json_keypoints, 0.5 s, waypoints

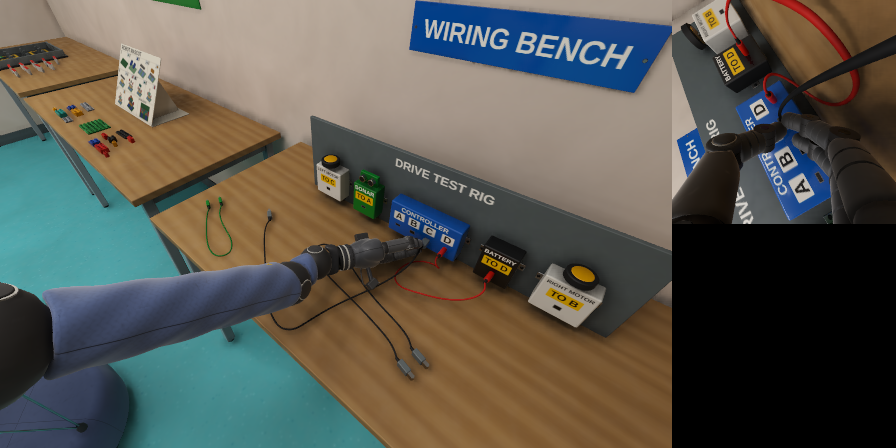R 953 -922 68, 82 -55 -13, 22 52 -82, 0, tips 0 -8 174, 15 6 174, -15 22 178. Base. Camera 392 -1099 648, 59 45 -67, 60 -80 -1
{"arm": {"points": [853.7, -856.2, 84.1, 950.3, -927.7, 76.3, 954.7, -917.2, 59.8], "thumb": [0.0, -7.9, 174.1], "index": [15.2, 5.8, 174.4], "middle": [-15.2, 22.3, 178.2]}, "base": [0.0, 0.0, 0.000]}

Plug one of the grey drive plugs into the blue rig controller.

{"arm": {"points": [869.3, -858.0, 84.0, 966.3, -928.9, 76.2, 970.5, -918.4, 59.7], "thumb": [0.0, -5.8, 175.5], "index": [15.2, 6.1, 177.3], "middle": [-15.2, 22.4, 178.1]}}
